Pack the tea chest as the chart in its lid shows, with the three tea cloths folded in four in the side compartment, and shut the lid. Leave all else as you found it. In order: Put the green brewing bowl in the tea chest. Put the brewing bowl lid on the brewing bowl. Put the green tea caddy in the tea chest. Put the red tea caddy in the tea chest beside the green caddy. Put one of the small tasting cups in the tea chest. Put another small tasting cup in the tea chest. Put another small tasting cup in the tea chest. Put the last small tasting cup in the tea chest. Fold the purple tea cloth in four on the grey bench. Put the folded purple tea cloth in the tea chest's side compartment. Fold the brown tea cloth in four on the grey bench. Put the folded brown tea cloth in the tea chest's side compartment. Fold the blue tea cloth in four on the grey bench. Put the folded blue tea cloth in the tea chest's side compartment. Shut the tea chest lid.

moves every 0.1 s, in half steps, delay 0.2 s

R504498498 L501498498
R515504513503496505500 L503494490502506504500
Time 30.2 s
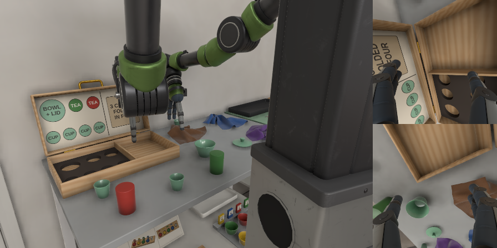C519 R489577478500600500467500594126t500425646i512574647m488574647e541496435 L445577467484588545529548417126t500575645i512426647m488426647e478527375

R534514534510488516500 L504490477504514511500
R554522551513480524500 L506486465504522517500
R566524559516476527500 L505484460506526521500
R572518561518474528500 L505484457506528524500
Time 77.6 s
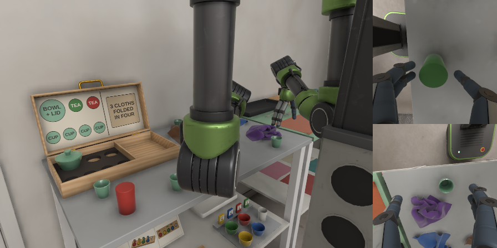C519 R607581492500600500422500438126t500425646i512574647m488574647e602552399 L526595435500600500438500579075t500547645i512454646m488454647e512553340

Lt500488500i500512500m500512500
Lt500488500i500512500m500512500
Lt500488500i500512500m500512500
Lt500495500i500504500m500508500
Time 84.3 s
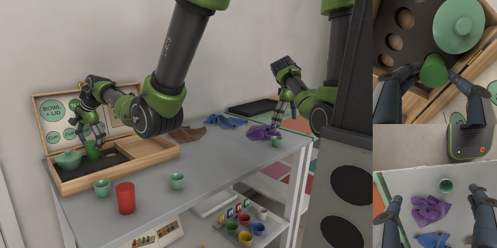C519 R607581492500600500422500438126t500425646i512574647m488574647e602552399 L409592453500600500407500537043t500530645i512469646m488470647e483541381

L501512498
L501510498
L501498498
hold
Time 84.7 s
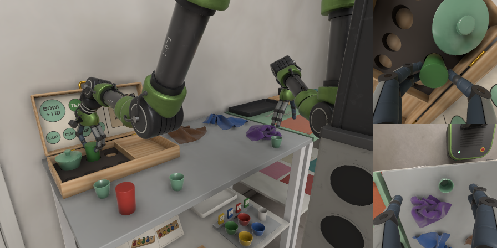C519 R607581492500600500422500438126t500425646i512574647m488574647e602552399 L409593453499600500407499537043t500530645i512470646m488470646e483541381

hold
hold
hold
hold
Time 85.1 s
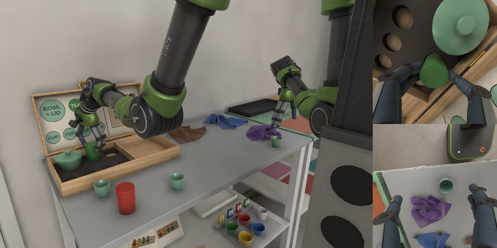C519 R607581492500600500422500438126t500425646i512574647m488574647e602552399 L409593453500600500407500537043t500530645i512470646m488470646e483541382

L501498498500500500500t500490498i500508499m500508498
Lt500497500i500503500m500503500
Lt500501500i500499500m500499500
Lt500502500i500498500m500498500
Lt500503500i500497500m500497500
Lt500504500i500496500m500496500
Lt500511500i500490500m500490500
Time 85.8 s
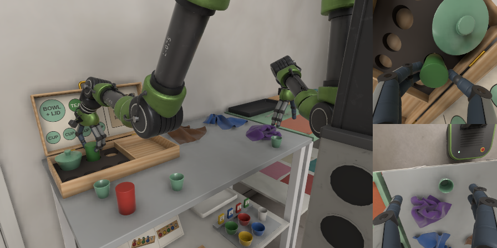C519 R607581492500600500422500438126t500425646i512574647m488574647e602552399 L409593453500600500407500537049t500533645i512467646m488467647e483541382

hold
hold
Lt500503500
hold
hold
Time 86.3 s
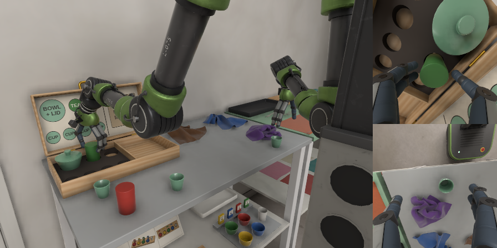C519 R607581492500600500422500438126t500425646i512574647m488574647e602552399 L409593453500600500407500537068t500543645i512458646m488458647e483541382

L505462496t500504500i500496500m500496500
L509428489
L522412469501494498500m500496500
L539422447501488498500i500498500
L553446425499482497500
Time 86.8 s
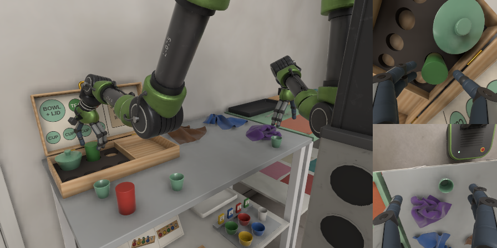C519 R607581492500600500422500438126t500425646i512574647m488574647e602552399 L409589452500600500407500537073t500546645i512456646m488456647e483541381

L565466411498480499500
L569482404498480499500
L571492401498480499500
L571500401498482499500
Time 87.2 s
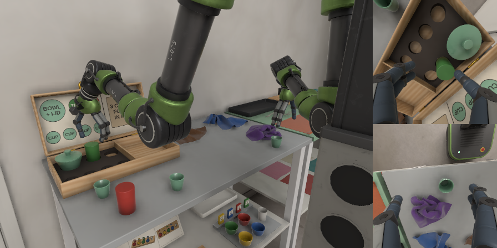C519 R607581492500600500422500438126t500425646i512574647m488574647e602552399 L416579443500600500404500529076t500547645i512454646m488454647e489546375

L571506401498482499500
L571508401500484500500
L571508401498484499500
L570508402500484500500
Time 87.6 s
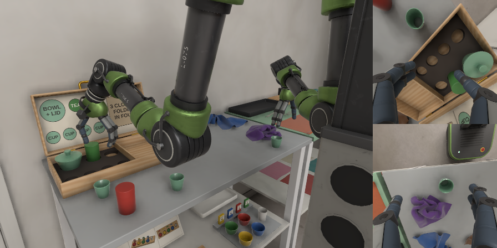C519 R607581492500600500422500438126t500425646i512574647m488574647e602552399 L428578427500600500402500519076t500547645i512454646m488454647e500551363

L570508402498484499500
L571510401498484499500
L571510401498484499500
L571510401500484500500
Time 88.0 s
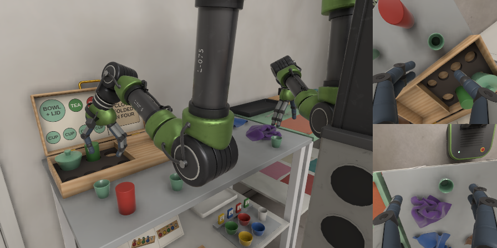C519 R607581492500600500422500438126t500425646i512574647m488574647e602552399 L439580411500600500401500510076t500547645i512454646m488454647e511553350

L568508401500484500500
L570508402500484500500
L567508408498484499500
L549506432
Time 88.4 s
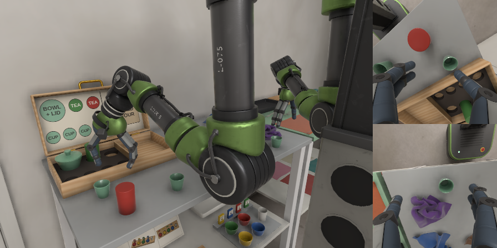C519 R607581492500600500422500438126t500425646i512574647m488574647e602552399 L450581396500600500400500502076t500547645i512454646m488454647e525552336

L528502461
hold
hold
hold
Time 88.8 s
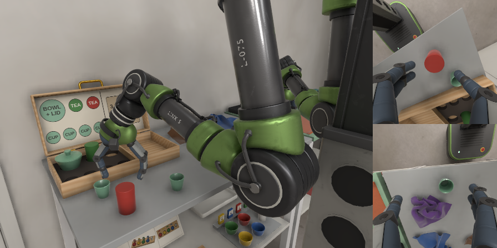C519 R607581491500600500422500438126t500425646i512574647m488574647e602552399 L459582383500600500400500495076t500547645i512454646m488454647e536548326

hold
hold
L501516498
L498532499
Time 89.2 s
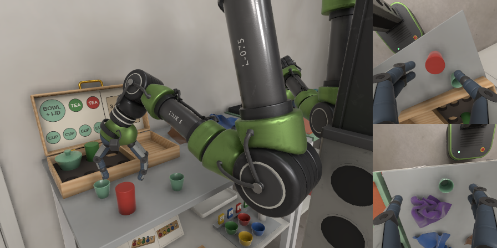C519 R607581492500600500422500438126t500425646i512574647m488574647e602552399 L459582383500600500400500495076t500547645i512454646m488454647e536548325

L498546499
L498550499
L499552497502500501500
L499550497
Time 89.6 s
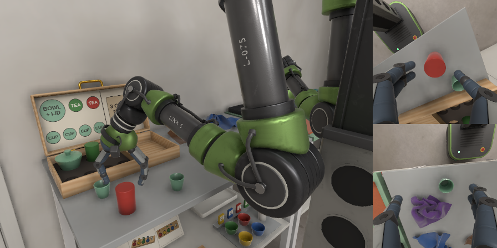C519 R607581492500600500422500438126t500425646i512574647m488574647e602552399 L459588383500600500400500495076t500547645i512454646m488454647e536548325

L501536498
hold
hold
hold
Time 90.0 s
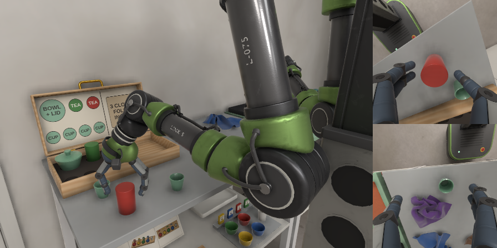C519 R607581492500600500422500438126t500425646i512574647m488574647e602552399 L459595383500600500400500495076t500547645i512454646m488454647e537547324

hold
Lt500496500i500505500m500504500
Lt500488500i500512500m500512500
Lt500488500i500512500
Lt500488500i500512500m500512500
Lt500488500i500512500m500512500
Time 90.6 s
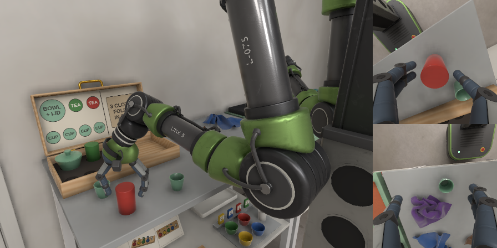C519 R607581492500600500422500438126t500425646i512574647m488574647e602552399 L459595383500600500400500495063t500541645i512460646m488460647e538547324

Lt500488500i500512500m500512500
Lt500501500i500512500m500508500
Lt500497499i500501499m500503499
Lt500491497i500504498m500506498
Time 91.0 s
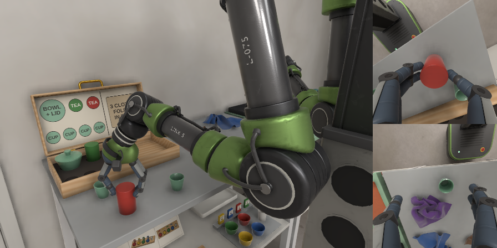C519 R607581492500600500422500438126t500425646i512574647m488574647e602552399 L459595383500600500400500495044t500531646i512471647m488469647e538547324

Lt500483496i500505498m500507498
Lt500484496i500508498m500509498
Li500509498m500511498
Li500510498
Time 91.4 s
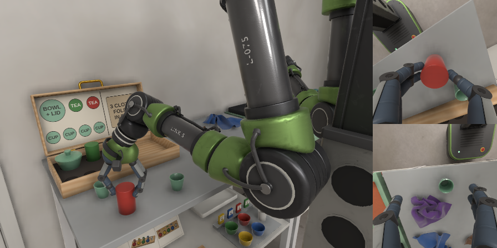C519 R607581492500600500422500438126t500425646i512574647m488574647e602552399 L459595383500600500400500495044t500531645i512471646m488469647e538547324

Lm500512497
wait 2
L500462500
L499426502500498500500
L495396511
L491394525500502500500
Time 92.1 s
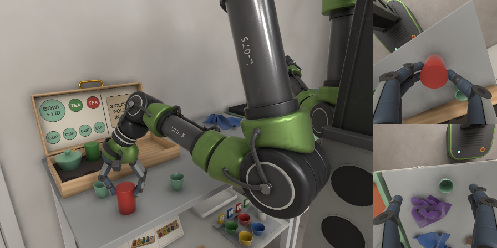C519 R607581492500600500422500438126t500425646i512574647m488574647e602552399 L459594383500600500400500495043t500530645i512471647m488469647e537547324

L481416552499508497500
L471446579499516497500
L463472598498520499500
L459488607500520500500
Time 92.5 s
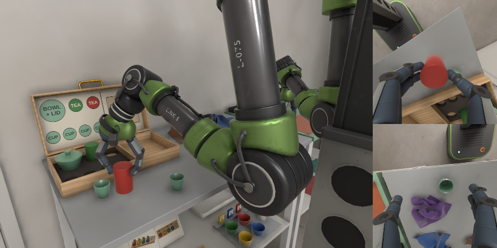C519 R607581491500600500422500438126t500425646i512574647m488574647e602552399 L457578387500600500400500495043t500530645i512471647m488469647e532550329

L460494610500520500500
L460496610500522500500
L460496610502522501500
L459498612502522501500
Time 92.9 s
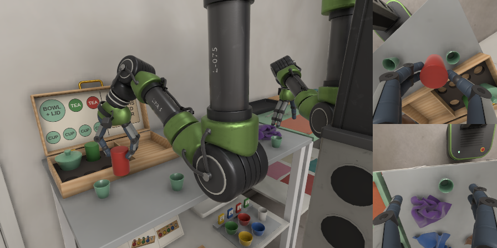C519 R607581492500600500422500438126t500425646i512574647m488574647e602552399 L451575403500600500400500506043t500530645i512471647m488469647e519553341

L459498612503520499500
L459498612503520499500
L458496609502520501500
L458498609502520501500
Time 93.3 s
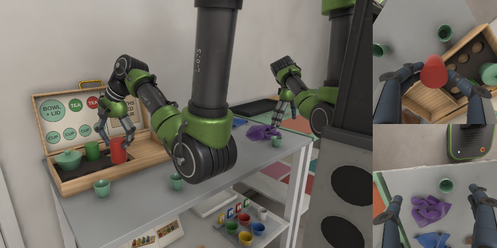C519 R607581492500600500422500438126t500425646i512574647m488574647e602552399 L444575421501600499402501518043t500530645i512471647m488469647e508553354

L457502608502520501500
L453508606502520501500
L447518601502520501500
L444526597502520501500
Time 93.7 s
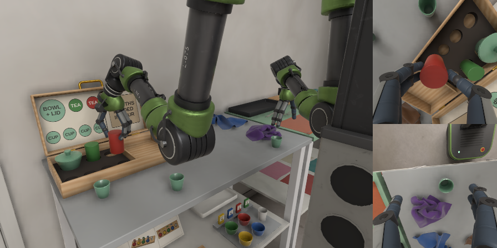C519 R607581492500600500422500438126t500425646i512574647m488574647e602552399 L437575439501600499404501529043t500530645i512471647m488469647e500550368

L439532594502520501500
L442532586502518501500
L456524560
L477512533
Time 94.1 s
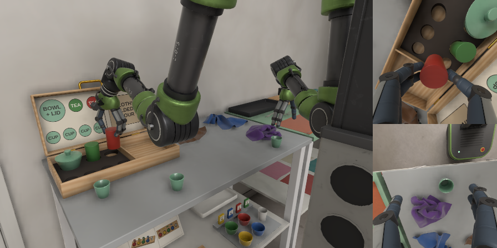C519 R607581492500600500422500438126t500425646i512574647m488574647e602552399 L428579456501600499408501540043t500530645i512471647m488469647e491545380

hold
hold
hold
hold
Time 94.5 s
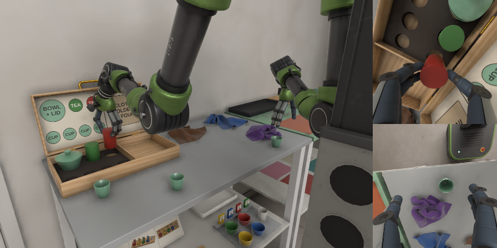C519 R607581492500600500422500438126t500425646i512574647m488574647e602552399 L423583464500600499410501544043t500530645i512471647m488469647e487541386

L499520497502502501500
L499536497
L500536496
hold
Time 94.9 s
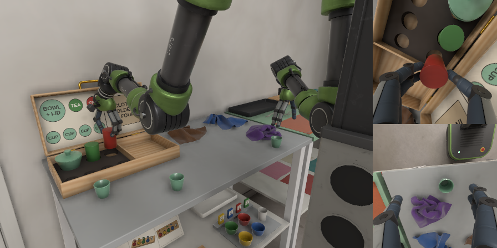C519 R607581492500600500422500438126t500425646i512574647m488574647e602552399 L423583464500600500410500544043t500530645i512471647m488469647e487541386

hold
hold
hold
L501500498
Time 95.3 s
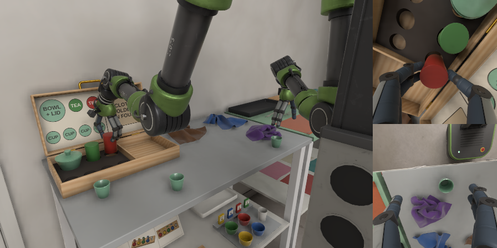C519 R607581492500600500422500438126t500425646i512574647m488574647e602552399 L423588464500600500411500545043t500530645i512471647m488469647e488542385

L501504498
L501506498
L501510498
L501510498
L501512498
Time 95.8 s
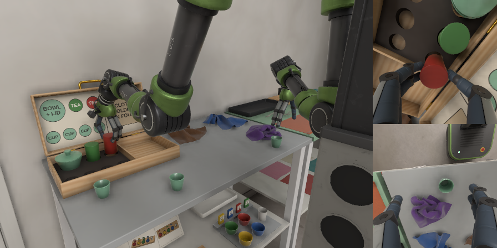C519 R607581492500600500422500438126t500425646i512574647m488574647e602552399 L423589464500600500411500545043t500530645i512471647m488469647e488542385

L501512498
L501512498
L501512498
L501512498
